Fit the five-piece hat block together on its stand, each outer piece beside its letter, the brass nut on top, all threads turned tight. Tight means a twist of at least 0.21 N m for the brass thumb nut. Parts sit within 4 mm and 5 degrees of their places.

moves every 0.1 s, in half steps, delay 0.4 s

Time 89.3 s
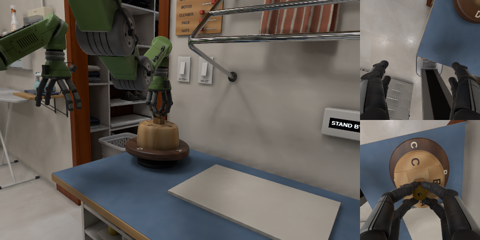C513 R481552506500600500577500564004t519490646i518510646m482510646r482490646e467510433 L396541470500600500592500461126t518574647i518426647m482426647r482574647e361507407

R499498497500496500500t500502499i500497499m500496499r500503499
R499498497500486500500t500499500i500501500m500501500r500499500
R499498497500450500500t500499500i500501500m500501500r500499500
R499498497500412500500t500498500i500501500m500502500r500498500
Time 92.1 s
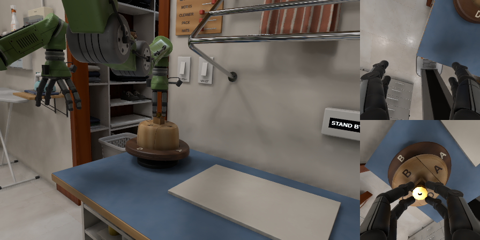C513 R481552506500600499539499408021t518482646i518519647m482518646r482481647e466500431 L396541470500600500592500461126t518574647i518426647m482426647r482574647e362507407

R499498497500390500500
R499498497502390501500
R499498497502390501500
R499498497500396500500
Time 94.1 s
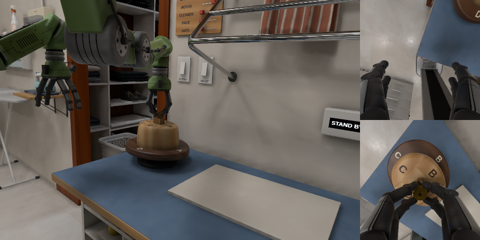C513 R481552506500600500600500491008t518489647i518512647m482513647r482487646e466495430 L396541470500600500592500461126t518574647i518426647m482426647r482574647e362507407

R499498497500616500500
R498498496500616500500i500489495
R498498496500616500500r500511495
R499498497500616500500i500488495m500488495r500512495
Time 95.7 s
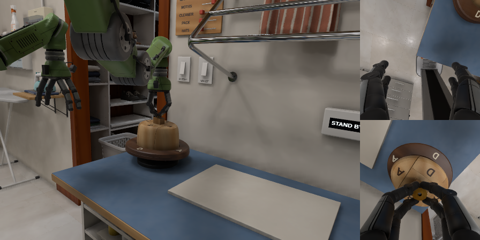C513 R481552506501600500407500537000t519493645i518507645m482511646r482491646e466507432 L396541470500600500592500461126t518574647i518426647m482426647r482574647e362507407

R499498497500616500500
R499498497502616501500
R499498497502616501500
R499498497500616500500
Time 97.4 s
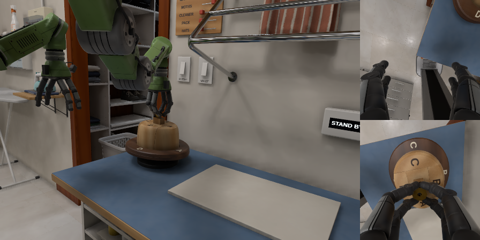C513 R481552506500600500574500567000t519492645i518508645m482512646r482489646e467510433 L396541470500600500592500461126t518574647i518426647m482426647r482574647e362507407

R499498497500388500500t500499500i500501500m500501500r500499500
R501498498500390500500t500501500r500501500
R501498498500390500500
R499500497500390500500
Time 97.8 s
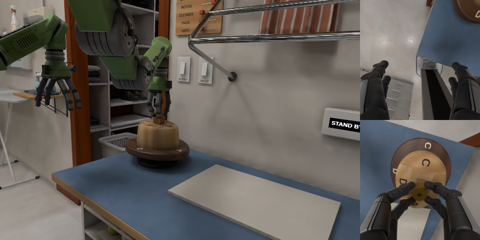C513 R481552506500600500524500597022t518481647i518519647m482519647r482481647e466509433 L396541470500600500592500461126t518574647i518426647m482426647r482574647e361507407

R499500497500390500500
R499498497500390500500
R499498497500390500500
R499498497500390500500
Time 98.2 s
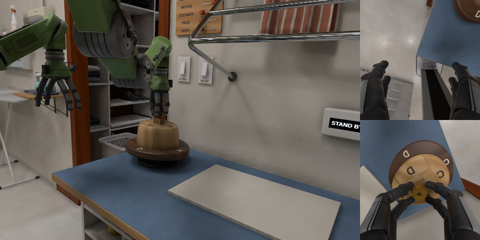C513 R481552506500600500439500579022t518481647i518519647m482519647r482481647e466508433 L396541470500600500592500461126t518574647i518426647m482426647r482574647e361507407

R499498497500390500500
R499498497500390500500
R501498498500390500500
R499498497500390500500
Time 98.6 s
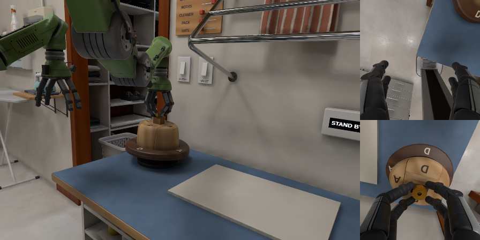C513 R481552506500600500402500522022t518481647i518519647m482519647r482481647e466507432 L396541470500600500592500461126t518574647i518426647m482426647r482574647e362507407

R499498497500388500500
R499498497502390501500
R499498497502390501500
R501500496501390498500
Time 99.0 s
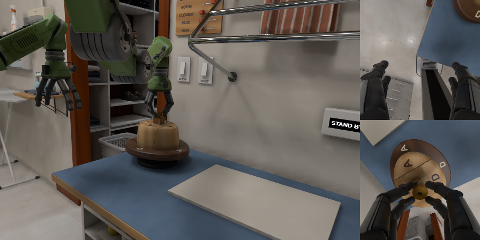C513 R481552506500600500422500437022t518481647i518519647m482519647r482481647e466504432 L396541470500600500592500461126t518574647i518426647m482426647r482574647e362507407

R499498497501390498500
R499498497500390500500
R499498497500390500500
R501498498500390500500
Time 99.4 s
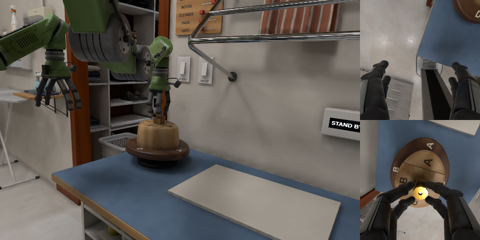C513 R481552506500600500490500400022t518481647i518519647m482519647r482481647e466502431 L396541470500600500592500461126t518574647i518426647m482426647r482574647e362507407

R499498497500390500500
R499498497500390500500
R499498497500390500500
R499498497502390501500
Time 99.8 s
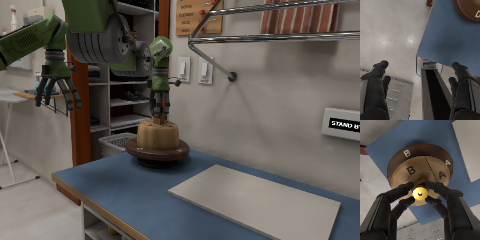C513 R481552506500600500556500417022t518481647i518519647m482519647r482481647e466499431 L396541470500600500592500461126t518574647i518426647m482426647r482574647e362507407

R499498497502388501500
R499500497500396500500
R501498498500434500500
R499498497500474500500
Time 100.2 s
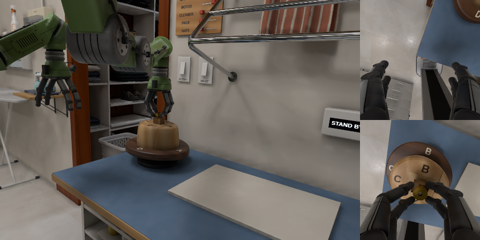C513 R481552506500600500600500492022t518481647i518519647m482519647r482481647e466496431 L396541470500600500592500461126t518574647i518426647m482426647r482574647e362507407

hold
hold
R501498498500504500500t500504500i500497500m500497500r500503500
R501498498500506500500t500506500i500494500m500495500r500505500
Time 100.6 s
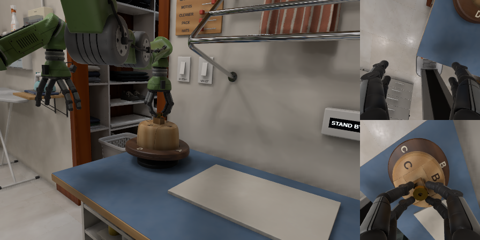C513 R481552506500600500591500540022t518481647i518519647m482519647r482481647e466494430 L396541470500600500592500461126t518574647i518426647m482426647r482574647e362507407

R499498497500510500500t500506500r500505500
R499500497500514500500t500506500i500494500m500495500r500505500
R499500497500522500500t500506500i500494500m500495500r500505500
R499498497500534500500t500506500i500497500m500495500r500505500
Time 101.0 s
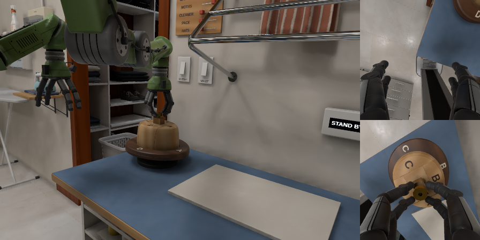C513 R481552506500600500592500539017t518484647i518517647m482517647r482483647e466494431 L396541470500600500592500461126t518574647i518426647m482426647r482574647e362507407

R499498497500564500500t500503499i500497499m500497499r500503499
R499500497500596500500t500506497i500492496m500492496r500507497
R501500498500612500500t500509495i500486494m500487494r500511495
R499498497500616500500i500486493m500486493r500512494
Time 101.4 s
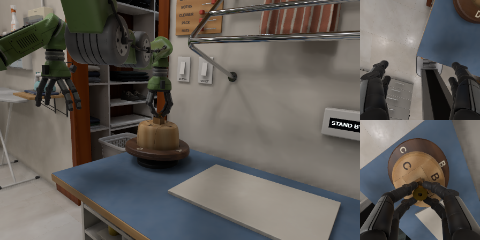C513 R481552506500600500596500528007t518489648i518512647m482513647r482487647e466495431 L396541470500600500592500461126t518574647i518426647m482426647r482574647e362507407

R499498497500616500500i500487494m500487494
R499498497500616500500r500511495
R498496496500616500500
R497496498500616500500m500488495r500511495
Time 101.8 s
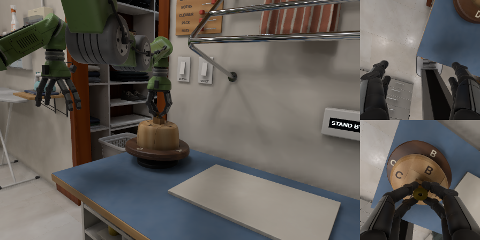C513 R481552506500600500588500452003t519491647i518510646m482512646r482489646e466498431 L396541470500600500592500461126t518574647i518426647m482426647r482574647e362507407

R497496498500614500500
R498496499500614500500
R498496499500616500500
R498496499500616500500
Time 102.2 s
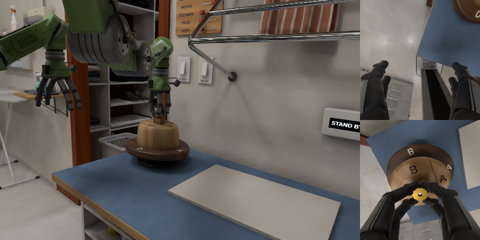C513 R481553506499600500523500403002t519491646i518509646m482512646r482490646e466502431 L396541470500600500592500461126t518574647i518426647m482426647r482574647e361507407

R497496501500616500500
R497496501500616500500
R497496501500616500500
R497496501500616500500
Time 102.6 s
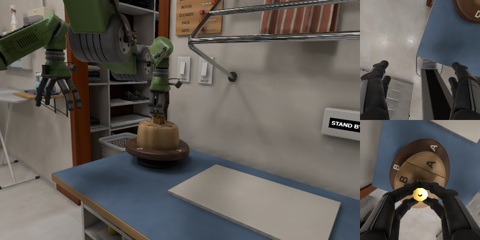C513 R482553506500600500453500412002t519491646i518509646m482512646r482490646e467504431 L396541470500600500592500461126t518574647i518426647m482426647r482574647e361507407

R497496501500614500500
R497496501500614500500
R500496500500616500500
R500496500500616500500
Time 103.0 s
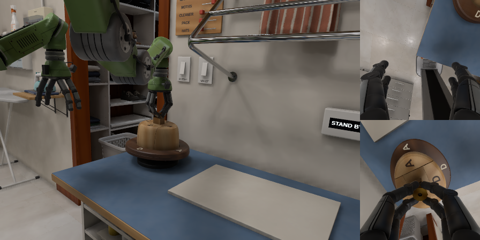C513 R481553506500600500401500486002t519491646i518509646m482512646r482490646e466507432 L396541470500600500592500461126t518574647i518426647m482426647r482574647e362507407

R500496500500616500500
R500496500500616500500
R501496498500616500500
R501496498500616500500
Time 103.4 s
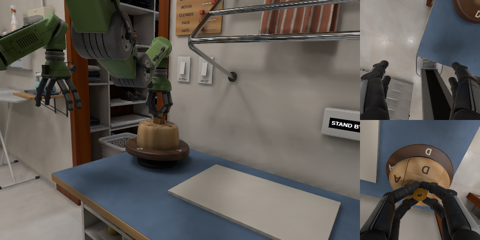C513 R481553506500600500423500563000t519493646i518508645m482511646r482489646e466508432 L396541470500600500592500461126t518574647i518426647m482426647r482574647e362507407

R501496498500616500500
R499496497502614501500
R499496497502614501500
R499496497500608500500
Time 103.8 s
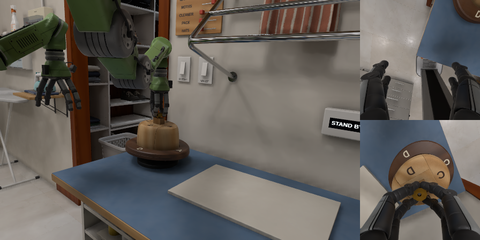C513 R481553506501600500495500600000t519493646i518508645m482511646r482489646e466509433 L396541470500600500592500461126t518574647i518426647m482426647r482574647e361507407

R499496497500570500500
R498496496500528500500
hold
hold
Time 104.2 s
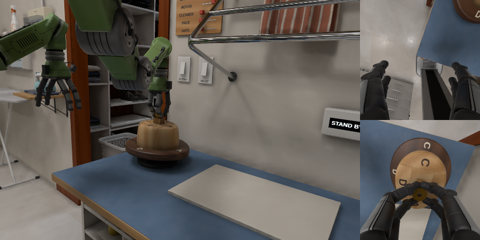C513 R481553506500600500562500578000t519493645i518508645m482511646r482489646e467510433 L396541470500600500592500461126t518574647i518426647m482426647r482574647e361507407

R499496497502494501500
R499496497502484501500t499501498i500495497m500493497r500507497
R498496496500450500500t499494500i500504500m500501499r500499499
R498496496500414500500t499489501i500510501m500507501r500493501
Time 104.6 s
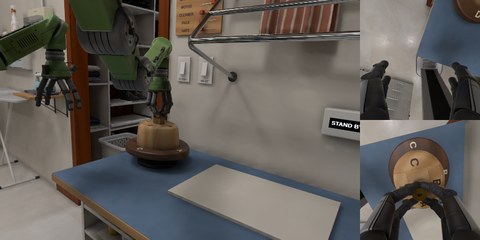C513 R481553506500600499577500563000t519493645i518508645m482511646r482489646e467510433 L396541471500600500592500461126t518574647i518426647m482426647r482574647e361507407

R499496497500394500500t499488502i500511501m500508501r500493501
R499496497500390500500t499489502i500509501m500507501r500493501
R499498497500388500500t500496501i500504501m500503501
R499500497500388500500t501500500i500501500m500501500r500499500
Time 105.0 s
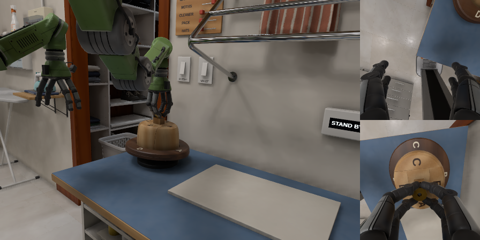C513 R481553506500600500552500586006t519489645i518511645m482513646r482487646e467510433 L396541470500600500592500461126t518574647i518426647m482426647r482574647e361507407

R499500497500390500500t500502500
R501498498500390500500i500499500m500499500
R499500497500390500500r500501500
R499498497500390500500
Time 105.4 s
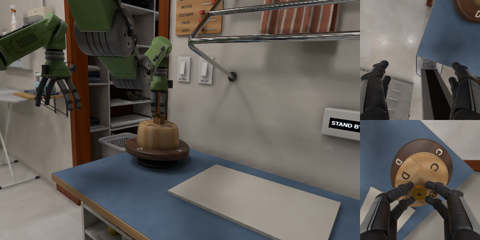C513 R481553506500600500475500597023t518480647i518519647m482519647r482480647e467509433 L396541470500600500592500461126t518574647i518426647m482426647r482574647e361507407

R499498497500390500500
R501498496500390500500
R499498497502390501500
R499498497502390501500
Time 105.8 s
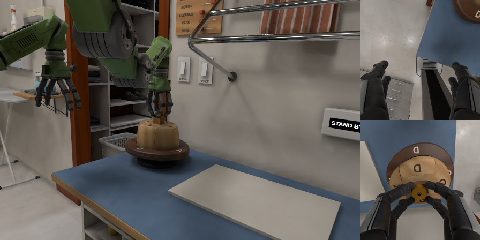C513 R481553506500600500413500550021t518482647i518519647m482518647r482481647e466508433 L396541470500600500592500461126t518574647i518426647m482426647r482574647e361507407

R499500497500390500500
R501498498501390498500
R499498497501390498500
R499498497500390500500
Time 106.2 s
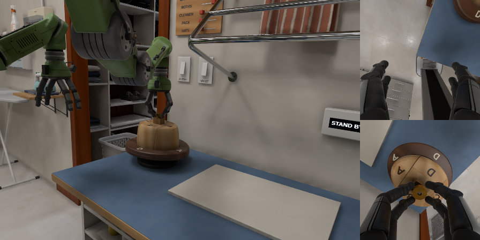C513 R481552506500600500402500483021t518482647i518518647m482518647r482481647e467506432 L396541470500600500592500461126t518574647i518426647m482426647r482574647e362507407

R499498497500390500500
R499498497500388500500
R499498497500390500500
R499498497500390500500
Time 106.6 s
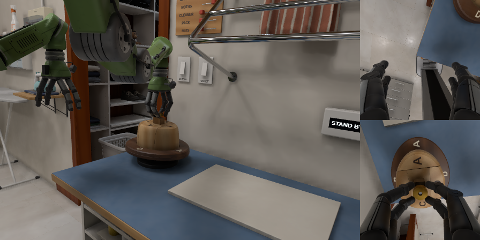C513 R481553506500600500443500418021t518482647i518518647m482518647r482481647e466504432 L396541470500600500592500461126t518574647i518426647m482426647r482574647e362507407

R499498497502390501500
R499498497502390501500
R501498498500390500500
R501498498501390498500
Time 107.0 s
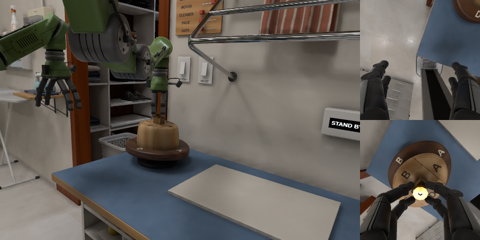C513 R481552506500600500520500402021t518482647i518518647m482518647r482481647e466501431 L396541470500600500592500461126t518574647i518426647m482426647r482574647e362507407

R499498497502390501500
R499500497500390500500
R499498497500390500500
R499498497500396500500
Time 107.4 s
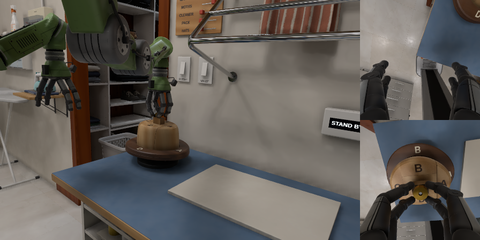C513 R481552506500600500589500454021t518482647i518518647m482518647r482481647e466498431 L396541470500600500592500461126t518574647i518426647m482426647r482574647e362507407

R499498497500434500500
R499498497500474500500
R499498497
hold
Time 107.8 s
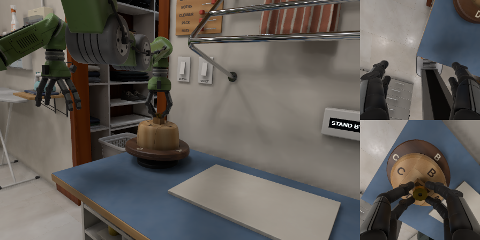C513 R481552506500600500598500521021t518482647i518518647m482518647r482481647e466495431 L396541470500600500592500461126t518574647i518426647m482426647r482574647e362507407

Rt500503500i500497500m500497500r500503500
R499498497502502501500t500506500i500495500m500494500r500505500
R499498497502506501500i500495500r500505500
R499500497500510500500t500506500i500495500m500494500r500505500
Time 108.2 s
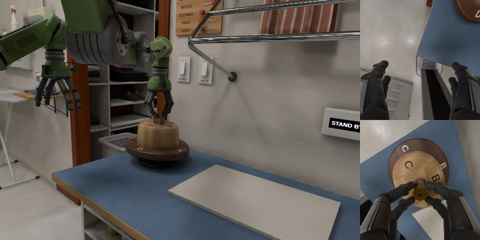C513 R481553506500600499591500540021t518482647i518518647m482518647r482481647e466495431 L396541470500600500592500461126t518574647i518426647m482426647r482574647e362507407

R501498498500514500500t500506500i500495500m500497500r500505500
R499498497500520500500t500506500i500495500m500499500r500505500
R499498497500534500500t500502499i500498499m500496498r500503499
R501500498500566500500t500505497i500493497m500490496r500507497
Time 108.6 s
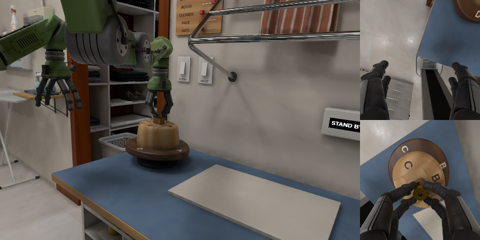C513 R481553506500600500593500537010t518488647i518514647m482514647r482486647e466495430 L396541470500600500592500461126t518574647i518426647m482426647r482574647e362507407

R501500498500596500500t500507496i500490495m500486494r500509496
R499498497500612500500r500509496
R499498497500614500500t500508497i500490496m500487495r500510496
R499498497500616500500t500509496i500489495m500486494r500511495
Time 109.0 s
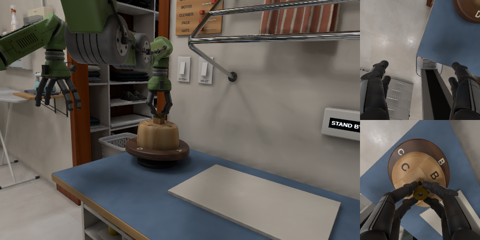C513 R481553506500600500600500510006t518490647i518511647m482513647r482489647e466496431 L396541470500600500592500461126t518574647i518426647m482426647r482574647e362507407

R499498497500616500500m500485494r500512495
R498498499500616500500
R498496499500614500500
R497496498500614500500i500489495
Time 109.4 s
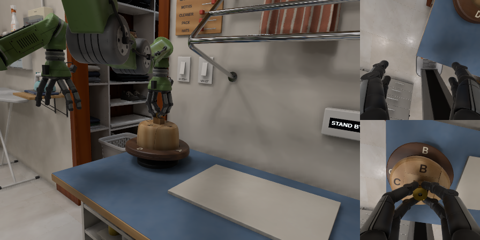C513 R481553506499600500568501427003t519491646i518510646m482512647r482489646e466500431 L396541470500600500592500461126t518574647i518426647m482426647r482574647e362507407

R498498499500616500500
R498498499500616500500
R498496499500616500500
R497496501500616500500
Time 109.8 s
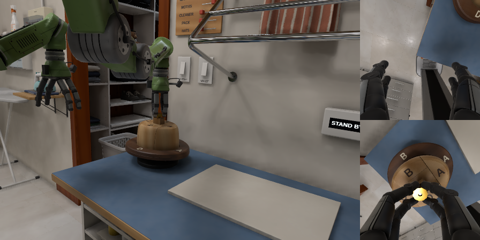C513 R482553506500600500492500400002t519492646i518510646m482511647r482489646e467503431 L396541470500600500592500461126t518574647i518426647m482426647r482574647e361507407

R497498501500616500500
R497496501500614500500
R499496502500614500500
R499498502500616500500
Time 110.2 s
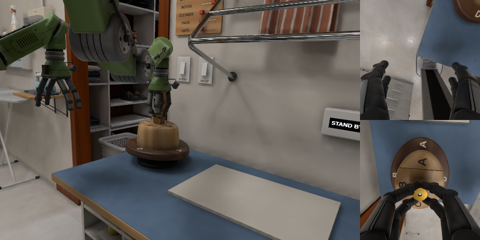C513 R481553506500600501421500439000t519494645i518509645m482511647r482490646e467506431 L396541470500600500592500461126t518574647i518426647m482426647r482574647e362507407

R500496500500616500500
R500496500500614500500
R500498500499614502500
R500496500499616502500
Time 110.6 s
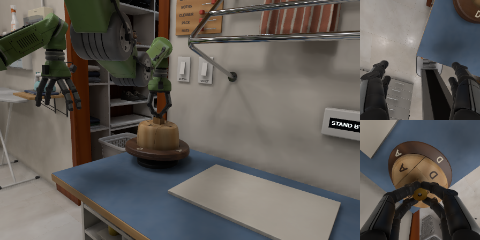C513 R481553506500600501401500517000t519494645i518509645m482511647r482489646e466508432 L396541470500600500592500461126t518574647i518426647m482426647r482574647e362507407

R501496498500616500500
R501496498500616500500
R501498498500616500500
R499498497500616500500
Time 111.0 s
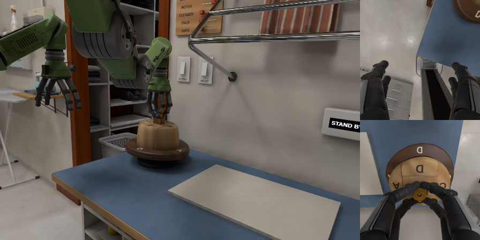C513 R481553506500600500446500584000t519494645i518508645m482511647r482489646e467509432 L396541470500600500592500461126t518574647i518426647m482426647r482574647e362507407

R499496497500616500500
R499498497502616501500
R499498497502606501500
R499496497500568500500
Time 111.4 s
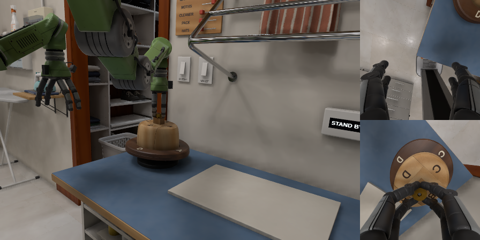C513 R481553506501600500516500599000t519494645i518508645m482511647r482489646e466510433 L396541470500600500592500461126t518574647i518426647m482426647r482574647e361507407

R499496497500528500500
hold
hold
hold
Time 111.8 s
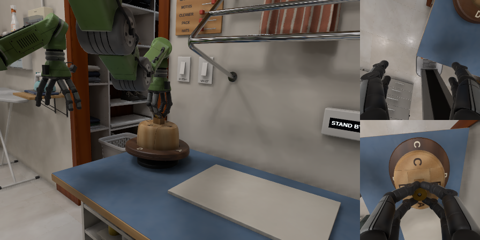C513 R481553506501600499577500564000t519494645i518508645m482511647r482489646e467510433 L396541470500600500592500461126t518574647i518426647m482426647r482574647e361507407

hold
hold
R497494498
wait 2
R498494496502496501500t499503498i500492496m500488494r500511495
R498494496502484501500t499497500i500499499m500496498r500503498
R497494498500450500500t499490502i500507501m500505500r500495500
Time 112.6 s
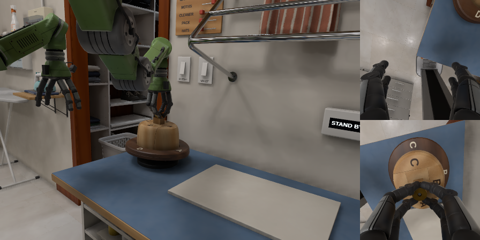C513 R481553506501600500577500564000t519494645i518508645m482511647r482489646e466511433 L396541470500600500592500461126t518574647i518426647m482426647r482574647e361507407

R497494498500412500500t499488502i500510501m500508500r500493500
R498496496500394500500t499488501i500511501m500508500r500493500
R501500496500390500500t499493500i500506501r500496500
R501500498500390500500t500498500m500502500r500498500
R501500498500388500500r500500501
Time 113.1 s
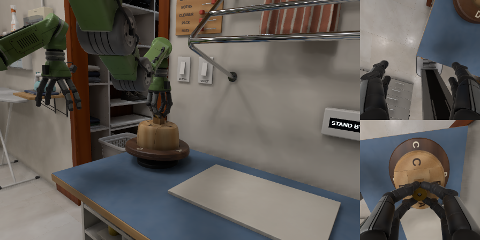C513 R481553506500600500560500580006t519489646i518511646m482513646r482485647e466510433 L396541470500600500592500461126t518574647i518426647m482426647r482574647e361507407

R501498498500390500500t500501500i500499500r500501500
R499498497500390500500t500501500m500499500
R499500497500390500500
R501500496500390500500
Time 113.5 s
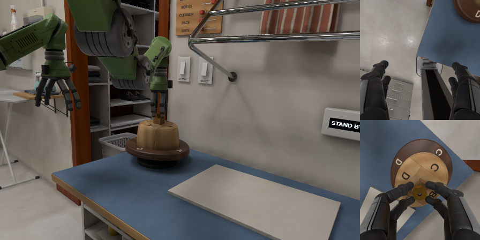C513 R481552506500600500485500599023t518480646i518519647m482519647r482481647e466509433 L396541470500600500592500461126t518574647i518426647m482426647r482574647e361507407

R501498496500390500500
R499498497501390498500
R498498499501390498500
R499498497500390500500
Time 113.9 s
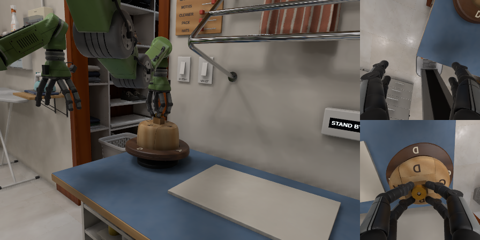C513 R481553506500600500413500550021t518481646i518519647m482518646r482481647e467508432 L396541470500600500592500461126t518574647i518426647m482426647r482574647e361507407

R499498497500390500500
R499498497500390500500
R499498497500390500500
R499498497500388500500
